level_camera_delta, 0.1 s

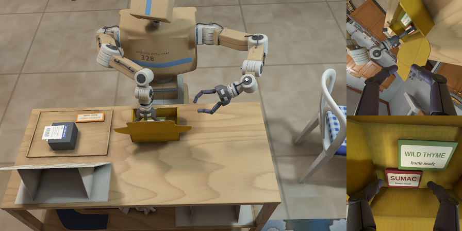R -176 1288 845, 0 97 -25, 100 0 2, 99, tips 0 -55 146, 0 60 146. L 70 1081 836, -90 40 -16, 40 64 -65, 28, tips 0 23 146, 0 -22 147. Base. Camera 2163, -3 81 59, 100 4 0

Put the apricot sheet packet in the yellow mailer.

R486441506500494500480t500510501i500484502 L500499501500500500501i500500500
